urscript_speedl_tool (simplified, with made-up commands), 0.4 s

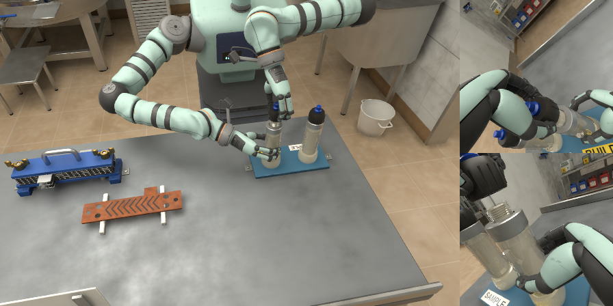R 108 626 624, 89 34 31, 33 0 -94, 38, tips 13 13 104, 18 62 105, 3 64 105. L 108 509 623, 3 100 1, -47 1 88, 34, tips 13 -14 104, 18 -61 105, 4 -61 105. Base. Camera 711, -1 72 69, 100 1 0

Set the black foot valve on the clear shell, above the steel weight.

right: speedl(in_tool([0.000, 0.000, 0.000, 0.00, 0.00, 0.00]), a=5)
right: rq_move(182)
right: set_thumb([0.000, 0.000, 0.000])
right: set_index([0.000, 0.000, 0.000])
right: set_middle([0.000, 0.000, 0.000])
left: speedl(in_tool([0.003, 0.006, 0.036, 0.00, 0.05, 0.00]), a=5)
left: rq_move(196)
left: set_thumb([0.000, 0.000, 0.000])
left: set_index([0.000, 0.000, 0.000])
left: set_middle([0.000, 0.000, 0.000])
set_base([0.000, 0.000, 0.000])
